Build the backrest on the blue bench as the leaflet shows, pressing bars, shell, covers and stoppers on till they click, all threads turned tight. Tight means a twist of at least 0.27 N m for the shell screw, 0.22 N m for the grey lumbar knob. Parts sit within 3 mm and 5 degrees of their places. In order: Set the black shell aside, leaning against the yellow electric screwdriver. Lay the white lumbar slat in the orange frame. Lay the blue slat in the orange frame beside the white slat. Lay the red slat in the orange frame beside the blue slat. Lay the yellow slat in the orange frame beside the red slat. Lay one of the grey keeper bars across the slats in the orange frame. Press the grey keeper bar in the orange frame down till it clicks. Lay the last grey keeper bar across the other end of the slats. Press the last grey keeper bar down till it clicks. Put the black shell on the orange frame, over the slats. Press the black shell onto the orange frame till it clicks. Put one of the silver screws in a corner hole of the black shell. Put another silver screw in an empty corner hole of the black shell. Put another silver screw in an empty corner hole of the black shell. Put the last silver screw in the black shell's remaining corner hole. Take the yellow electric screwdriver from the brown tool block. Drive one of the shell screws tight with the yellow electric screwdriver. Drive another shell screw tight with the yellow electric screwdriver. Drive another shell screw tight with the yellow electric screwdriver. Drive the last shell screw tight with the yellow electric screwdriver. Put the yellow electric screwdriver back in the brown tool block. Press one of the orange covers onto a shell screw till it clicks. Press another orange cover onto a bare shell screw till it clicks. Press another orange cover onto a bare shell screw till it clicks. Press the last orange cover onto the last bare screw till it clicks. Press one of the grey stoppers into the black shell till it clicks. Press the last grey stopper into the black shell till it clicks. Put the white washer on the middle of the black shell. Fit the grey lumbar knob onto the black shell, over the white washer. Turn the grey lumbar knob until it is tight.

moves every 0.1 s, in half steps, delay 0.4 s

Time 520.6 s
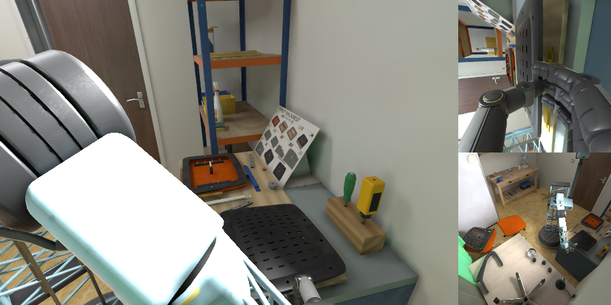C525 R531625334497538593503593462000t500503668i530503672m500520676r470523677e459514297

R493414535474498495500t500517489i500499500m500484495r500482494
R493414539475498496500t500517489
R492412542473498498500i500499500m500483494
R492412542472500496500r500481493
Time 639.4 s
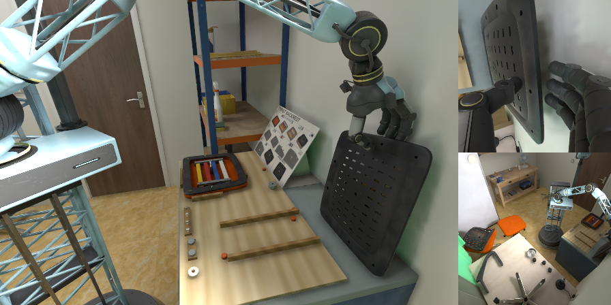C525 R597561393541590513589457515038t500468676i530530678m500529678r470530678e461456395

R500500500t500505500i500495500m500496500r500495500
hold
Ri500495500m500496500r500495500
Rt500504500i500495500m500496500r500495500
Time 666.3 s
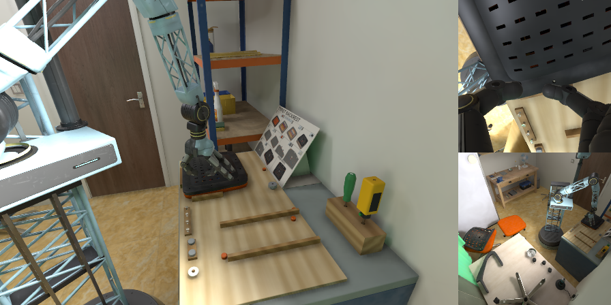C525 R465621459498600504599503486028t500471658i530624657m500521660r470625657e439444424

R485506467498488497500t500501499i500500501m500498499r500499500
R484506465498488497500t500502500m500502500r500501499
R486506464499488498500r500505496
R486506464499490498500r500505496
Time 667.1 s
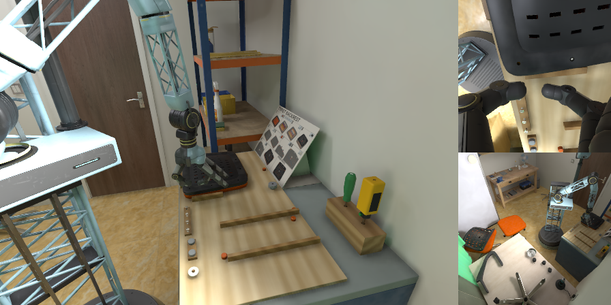C525 R458624444501600502600499504021t500476658i530624658m500521660r470623658e438442422

R488506468499492498500
R485506471499492498500
R487508475499494498500
R489510474499494498500
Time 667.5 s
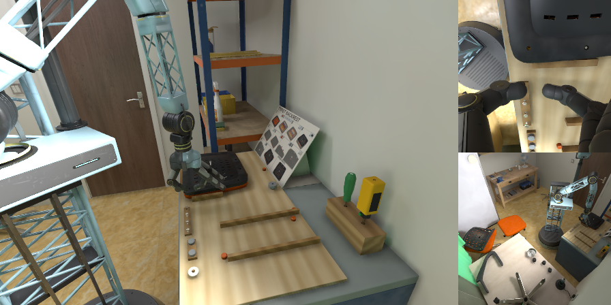C525 R455625438502600502599497511021t500477658i530625657m500521660r470624658e437442423

R490512480
R493512484499496498500
R496516489
R496516493
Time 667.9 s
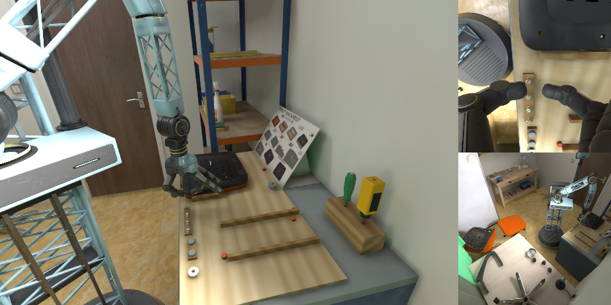C525 R453626432504600501599496516021t500477658i530625657m500521660r470623658e437442424

R499512498
hold
hold
hold
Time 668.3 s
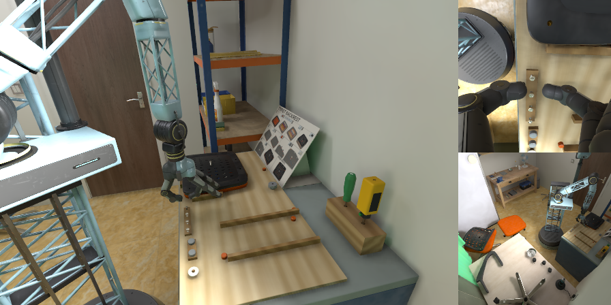C525 R451629429504600501598495519021t500477658i530625657m500521660r470623658e437444426

R499512498
R499526498
R499530498
R502524499
R501518497500500500500
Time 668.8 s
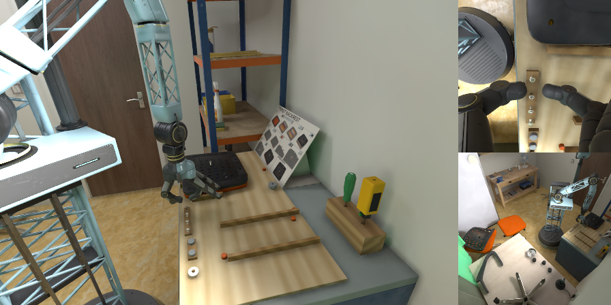C525 R451630429505600501598495519021t500477658i530625657m500521660r470623658e438446427

R501514497
hold
hold
hold
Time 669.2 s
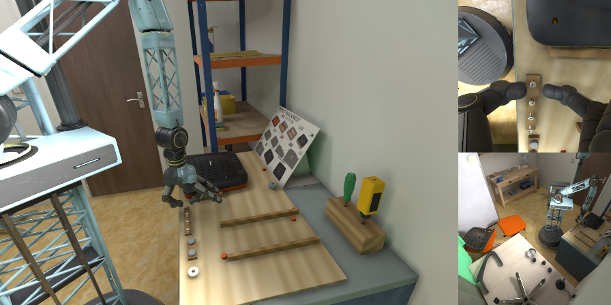C525 R451635429504600501598496519021t500477658i530625657m500521660r470623658e441450430

Rt500503500m500497500
Rt500505500m500496500
Rm500496500
Rt500504500m500496500
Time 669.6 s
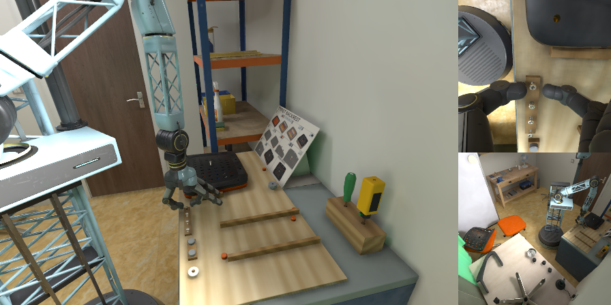C525 R451637428504600501598496519021t500477658i530625657m500521660r470623658e442452431

Rt500503500m500496500
Rt500503500m500496500
Rt500503500m500496500
Rt500504500m500496500
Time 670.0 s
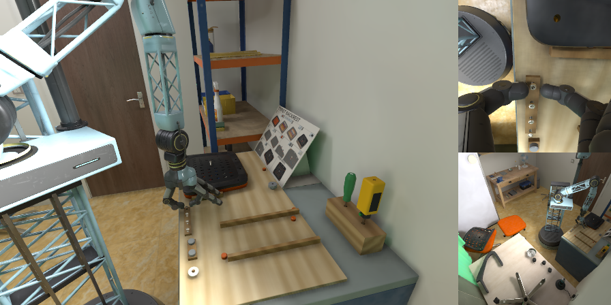C525 R451637428504600501598496519015t500480658i530625657m500518660r470623658e442452431

Rt500504500m500496501
Rt500504500m500496501
Rt500500499m500499500
Rt500501499i500498502m500496497r500500499
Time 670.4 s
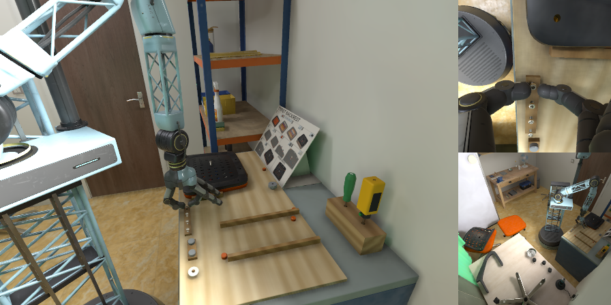C525 R451637428504600501598496519007t500483658i530625657m500514660r470623658e442452431

Rt500503497i500493506m500493494r500496503
Rt500505497m500491494r500492506
Ri500493506m500492495r500492506
Rt500506497i500492506m500491495r500495504
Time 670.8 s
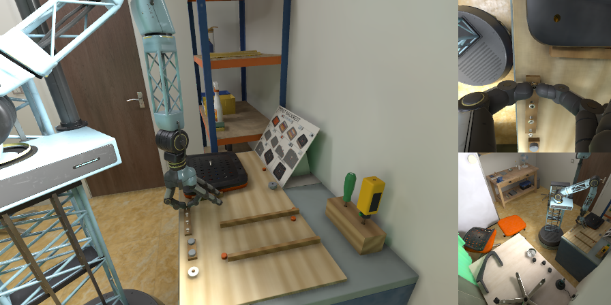C525 R451637428504600501598496519003t500486658i530625657m500512662r470623658e442452431

R500500500i500492506r500498501
Ri500492506
Ri500492505r500499500
Ri500493504r500495503
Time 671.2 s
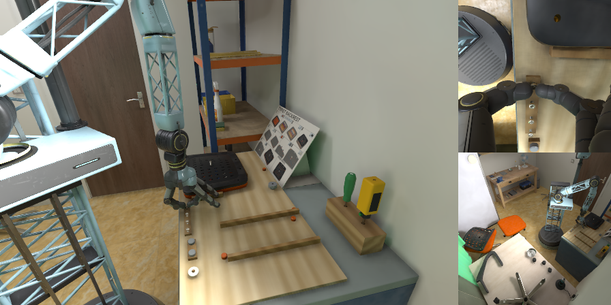C525 R451637428504600501598496519003t500485658i530619662m500511660r470611668e442452431

R500494500i500496502r500493504
R500490500i500495503r500493504
R500484500i500494503
R499480503500502500500r500496502
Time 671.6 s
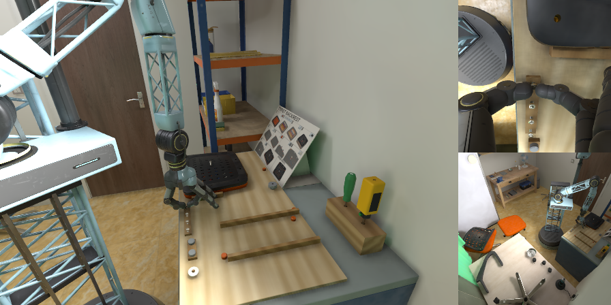C525 R451637428504600501598496519003t500485658i530610669m500511660r470609669e442452431

R499468514500512500500
R498460527500526500500i500496501r500497501
R498458548498548501500
R498466564499566503500i500496502r500497501
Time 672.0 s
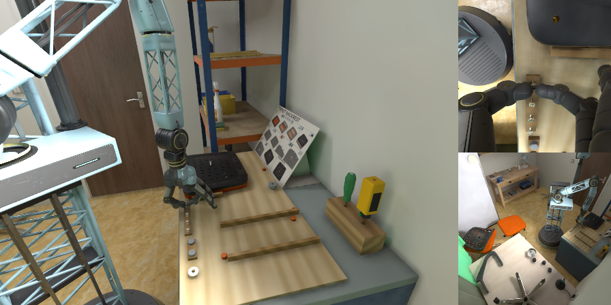C525 R451635428504600501598496519003t500485658i530603673m500511660r470602673e441451430

R498472575500578500500i500498501r500496501
R498478571500576500500
R496490563500562500500
R497506550500542500500
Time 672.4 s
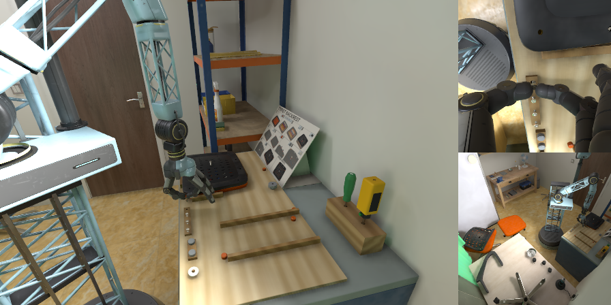C525 R451629432504600500600496506003t500485658i530597675m500511660r470598675e435444429

R499510529500522500500
hold
hold
R499500498
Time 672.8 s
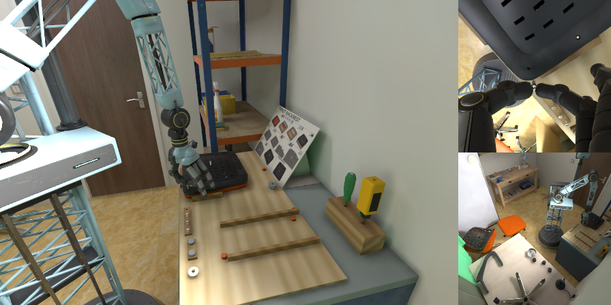C525 R451624446503600498589496455003t500485658i530594676m500511660r470594676e426442436

hold
hold
R500504500
R501510502501500497500
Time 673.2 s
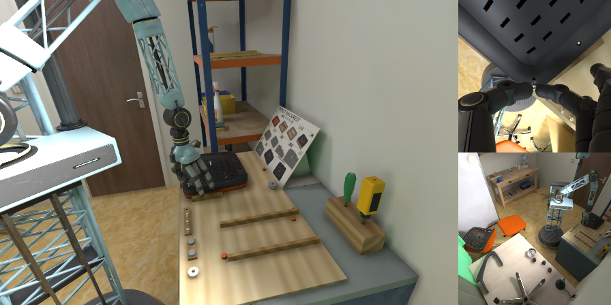C525 R451625451503600497582496443003t500485658i530594676m500511660r470594676e425443440

R501512502
R500510500
R501506497
R499506498
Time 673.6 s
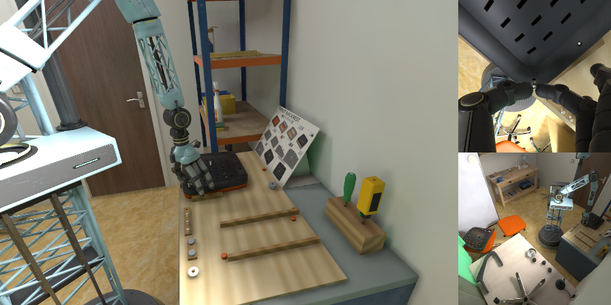C525 R451625452503600497582496443003t500485658i530594676m500511660r470594676e425444440

R500506500
R500506500
hold
hold
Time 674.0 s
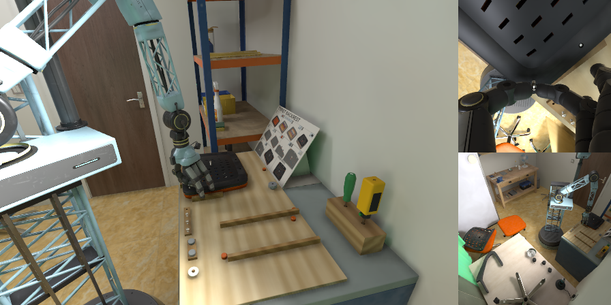C525 R451627452504600498582495443003t500485658i530594676m500511660r470594676e425445442

R500494500
R499486498
R499486498
hold
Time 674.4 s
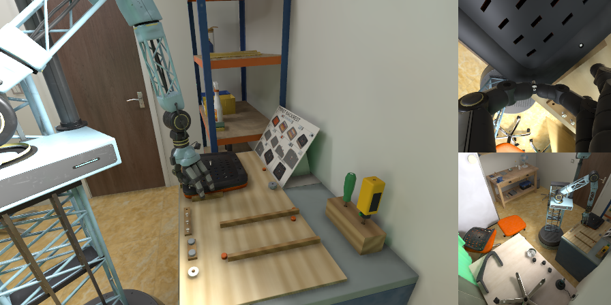C525 R452627452504600498582495443003t500486657i530594676m500512660r470594676e426445442

hold
R500500500
hold
R500502500
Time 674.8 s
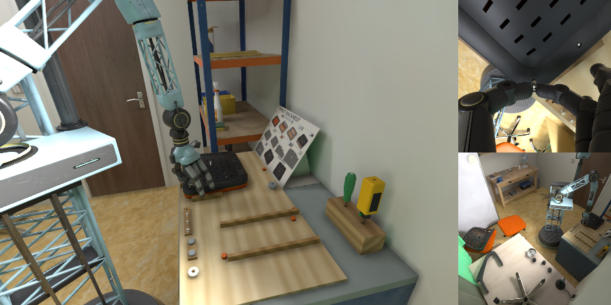C525 R452625452504600498582495443003t500485658i530594676m500511660r470594676e424444441

R498506501498500501500
R498510501
R498508501
R500506500
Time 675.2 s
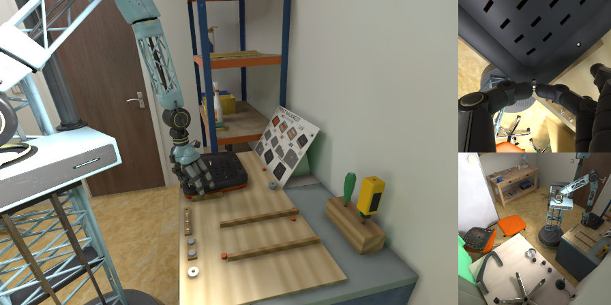C525 R451625452504600498582495443003t500485658i530594676m500511660r470594676e424444441

R500506500
R500506500
hold
hold
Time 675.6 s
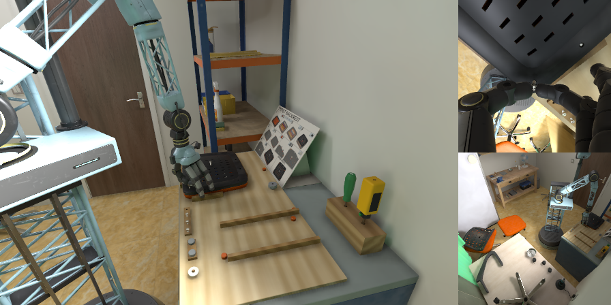C525 R451627452504600497582495443003t500485658i530594676m500511660r470594676e425445442

hold
R499504498
R499506498t500504498m500493496
R500506500t500501500m500497499
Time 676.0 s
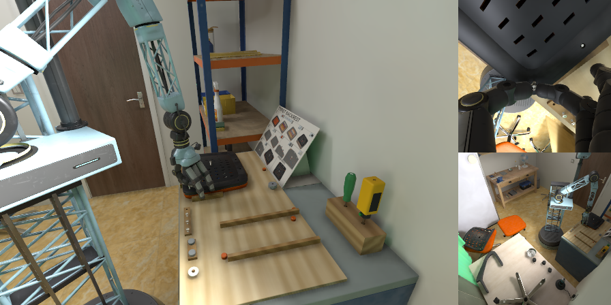C525 R451628452504600497582495443003t500485658i530594676m500511660r470594676e425446442

R500502500t500499500m500501500
hold
Rt500499500m500502500
Rt500497500i500507497m500503500r500507497
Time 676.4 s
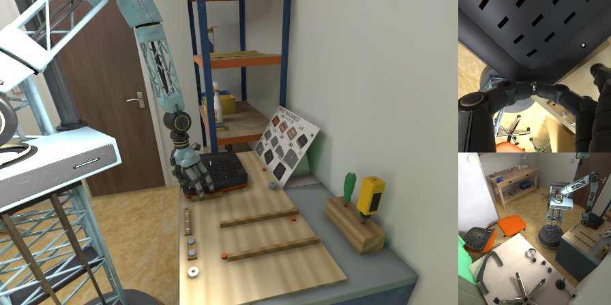C525 R451629452504600497582495443003t500485658i530594676m500511660r470594676e426446443

Rt500494500i500518490m500506500r500516492
Ri500520489m500507500r500522488
Rt500496499i500518488r500519488
Ri500514489r500515489
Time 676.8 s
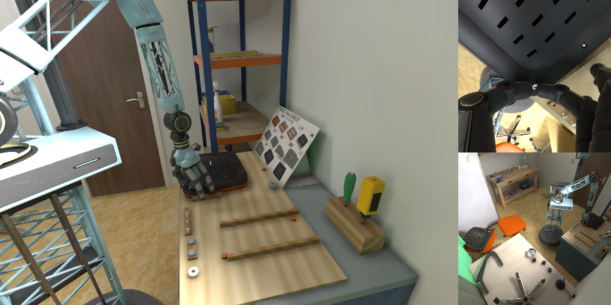C525 R451629452504600497582495443004t500484658i530594676m500512660r470594676e426447443

Ri500510492r500510492
Ri500507494
hold
Rr500501499
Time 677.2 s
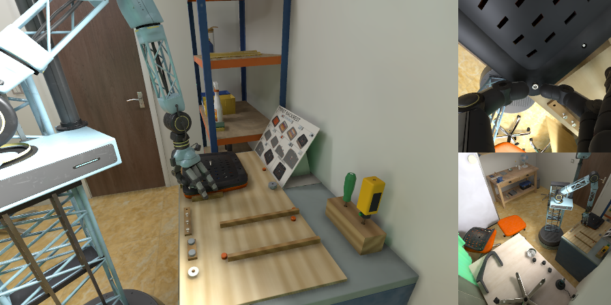C525 R451629452504600497582495443016t500479658i530614666m500518660r470614666e426447443

Ri500501499
hold
hold
R501490483501492502500t500498500m500501500
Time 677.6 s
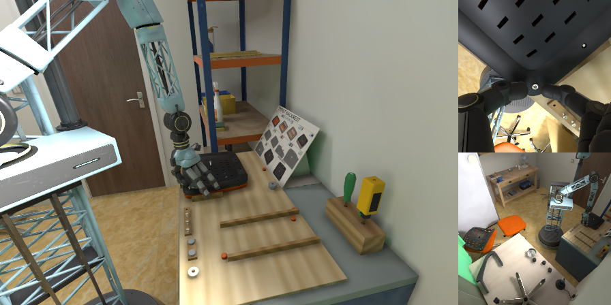C525 R451629452504600497582495443018t500479657i530624657m500520660r470624658e426447443

R504484463501482502500
R506488440501466502500
R505500427500452500500m500501500
R508508423500442500500
R507510421500440500500
R505510423500442500500
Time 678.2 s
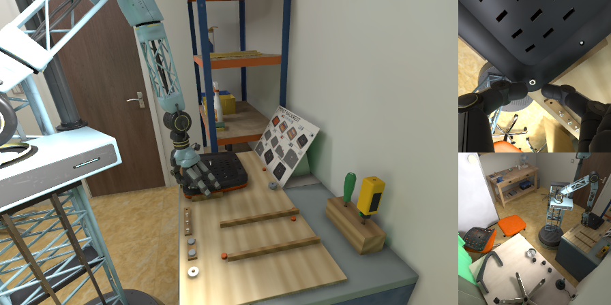C525 R452627449503600497585496448019t500478657i530624657m500520660r470624657e428445439

R505508427500448500500
R507508433500456500500
R506506443500468500500
R503504466500482500500
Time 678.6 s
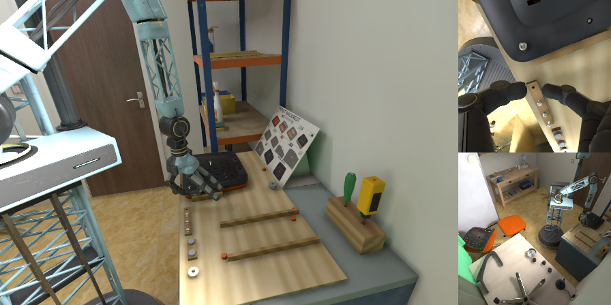C525 R453628434504600499599496484021t500477657i530624657m500521660r470624657e435444429

hold
R499500498
hold
hold
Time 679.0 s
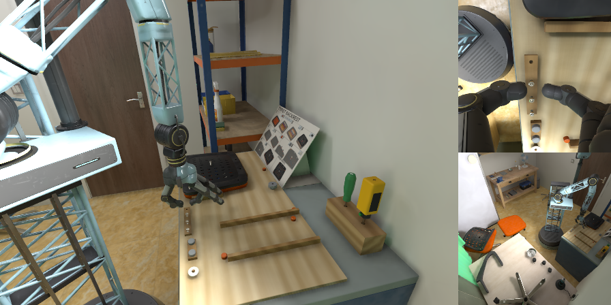C525 R453630422504600500599496514021t500477657i530624657m500521660r470624657e442445421

R500512500
R498526501e510526524
R497530499e512530528
R499524498e508524521
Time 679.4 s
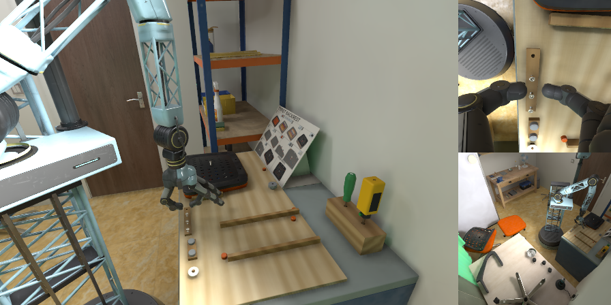C525 R453630419504600501598496519021t500477657i530624657m500521660r470624657e443445420

R499516498
R500512500
R500506500
hold
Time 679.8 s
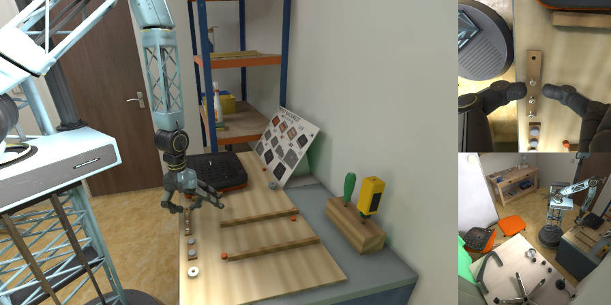C525 R453634419504600501598496518021t500477657i530624657m500521660r470624657e444449423

hold
Rt500502501m500498500
Rt500505501m500495500
R500500500m500495500
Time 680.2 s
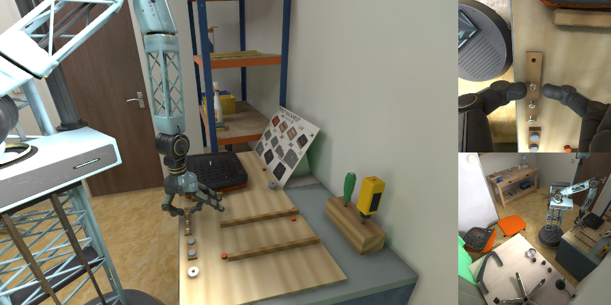C525 R453637419504600501598496518021t500477657i530624657m500521660r470624657e445452425

Rt500505500m500495500
Rt500504500m500495500
Rt500503500m500495500
Rt500504500m500495500
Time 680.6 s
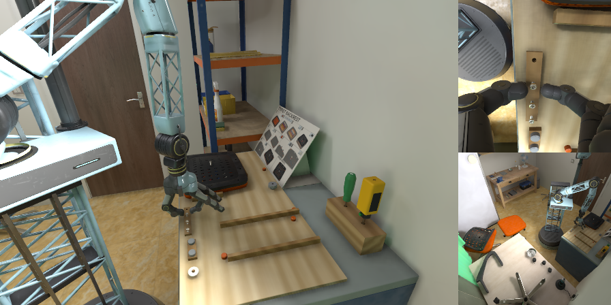C525 R453637419504600501598496518016t500479658i530624657m500518660r470624657e445452425

Rt500504500m500495500
Rt500504500m500495500
Rt500500499m500499499
Rt500502498i500498502m500495497r500498502
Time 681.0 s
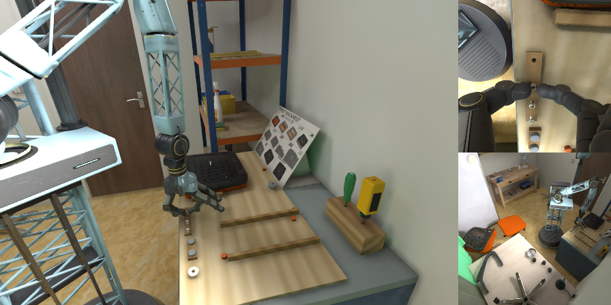C525 R453637419504600501598496518006t500483658i530624657m500513660r470624657e445452425

Rt500504496i500495505m500492494r500493506
Rt500505496i500493506m500491494
Ri500492506r500492506
Rt500506497i500492506m500491495r500492506
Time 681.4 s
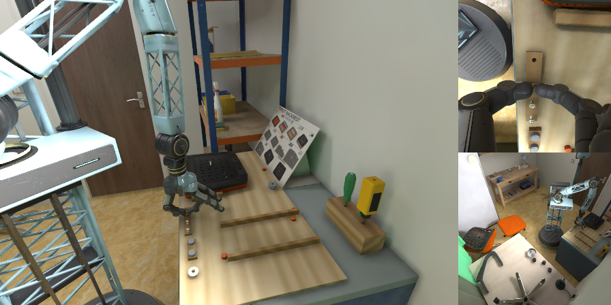C525 R453637419504600501598496518003t500485659i530624657m500511661r470624657e445452425

Ri500492506r500492506
Ri500492505r500492505
Ri500492505r500492505
R500498500i500492505r500492505
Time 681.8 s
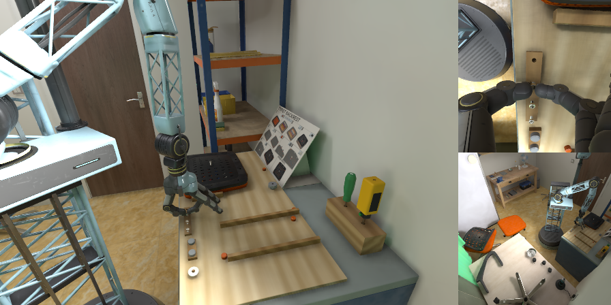C525 R453637419504600501598496518003t500484658i530616664m500510660r470616664e445452425

R500492500i500492505r500492505
R500486500i500492505r500492504
R500482500
R507478508500506500500
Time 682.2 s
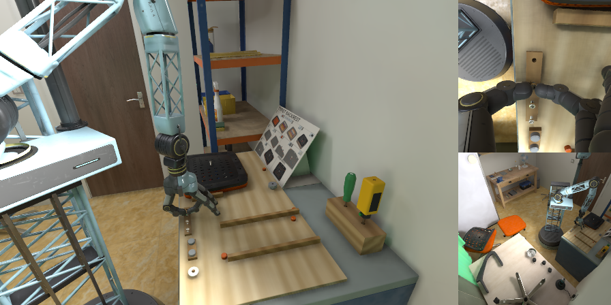C525 R453637419504600501598496518003t500484658i530608669m500510660r470608670e445452425

R522476522500514500500r500496501
R541476538501528502500
R557480552501544502500
R566484561501558502500
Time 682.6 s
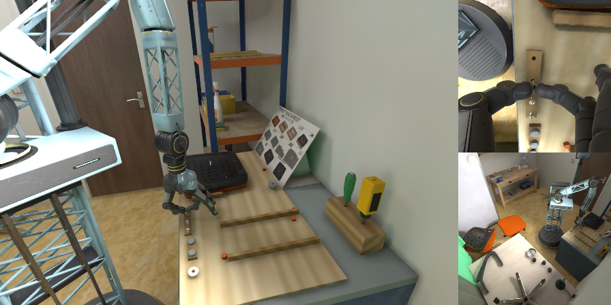C525 R453634419504600501598496518003t500485659i530599675m500510660r470598675e444450424

R568486567500564500500
R567486565500568500500
R566486563500570500500
R565486562502572499500
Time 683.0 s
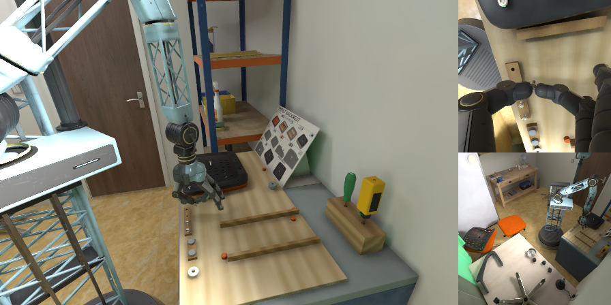C525 R462630427503600500600497494003t500485659i530598675m500510660r470594676e444446419

R565484562502572499500
R565484562499570498500
R566486563499568498500e486524550
R567488565499564498500
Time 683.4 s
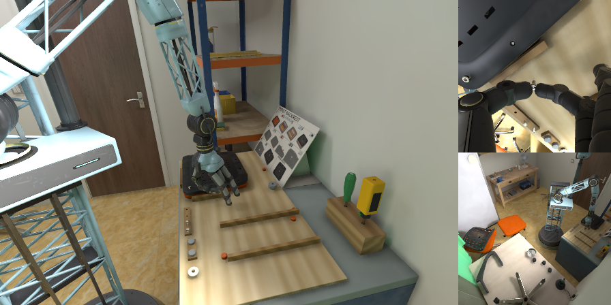C525 R476627439502600498585497448003t500485659i530598675m500510660r470594676e443448423

R570486563499560498500
R561494555499548498500
R548510546501534497500
R530518527501520497500
